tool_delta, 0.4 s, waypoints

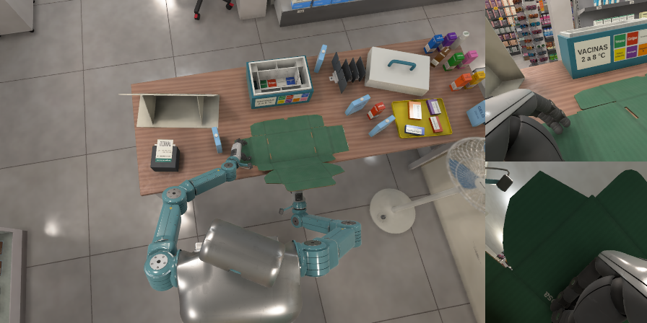R 242 1439 388, -8 27 96, -2 -96 27, 0, tips 14 39 123, 21 48 125, 4 49 125. L 25 1481 511, 50 84 22, 27 9 -96, 60, tips 21 -13 124, 21 -89 126, 6 -87 124. Base. Camera 2278, 0 96 30, 100 0 0

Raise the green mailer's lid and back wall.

R502536536523500500500t501503499i500502500m500500500 L492505513498497500508t494506501i500500500m498498502
